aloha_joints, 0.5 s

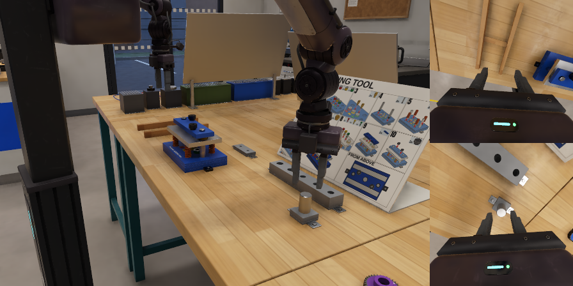R joints 87 90 -122 102 -55 -7 -107, 323 -475 92, 0 0 -100, 46 -89 0, 40. L joints 107 64 -127 123 -68 -5 -34, 369 270 191, 1 0 -100, 1 -100 0, 60. Torso joints 909. Base. Camera -219 -888 403, 55 77 -33, 81 -58 -1
[1.872, 1.121, -2.208, 2.155, -1.189, -0.094, -0.589, 0.54, 1.515, 1.565, -2.124, 1.782, -0.966, -0.120, -1.874, 0.36, 0.909, 0.000, 0.000, 0.000]

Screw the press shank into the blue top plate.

[1.872, 1.121, -2.208, 2.155, -1.189, -0.094, -0.589, 0.54, 1.429, 1.481, -2.168, 1.714, -0.840, -0.114, -1.858, 0.36, 0.909, 0.000, 0.000, 0.000]
